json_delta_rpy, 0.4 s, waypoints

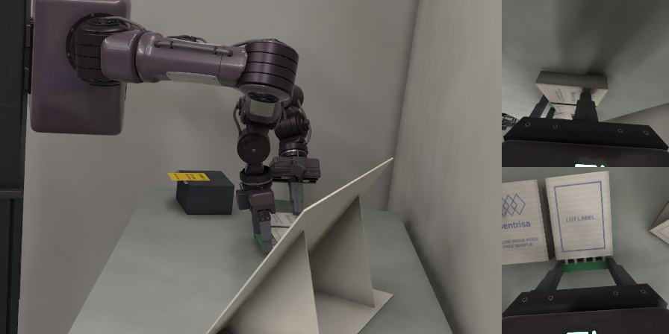R 437 -128 19, 20 -1 -98, -7 -100 0, 83. L 552 -2 45, -3 -62 -78, 100 -5 0, 0. Base. Camera -77 -1720 617, 27 93 -26, 96 -26 10

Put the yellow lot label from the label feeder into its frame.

{"right": {"position": {"x": -2.6, "y": -0.2, "z": -0.5}, "rotation": {"roll": -0.4, "pitch": -2.4, "yaw": 0.1}, "grip": 0.88}, "left": {"position": {"x": -1.4, "y": 1.9, "z": -7.0}, "rotation": {"roll": 0.8, "pitch": 0.2, "yaw": -0.1}}, "base": {"forward": 0.0, "left": -0.2, "turn_left": -0.1}}
